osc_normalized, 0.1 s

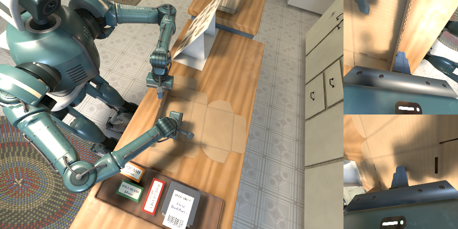R 536 -11 17, 21 56 -80, 11 -83 -55, 0. L 406 65 72, 8 -10 -99, -99 -12 -6, 0. Base. Camera 543 -373 762, -7 46 -88, 95 31 9

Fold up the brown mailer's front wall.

[0.000, 0.000, 0.000, 0.000, 0.000, 0.000, 1.00, 0.081, 0.017, -0.046, -0.047, -0.005, -0.007, 1.00, 0.000, 0.000, 0.000]
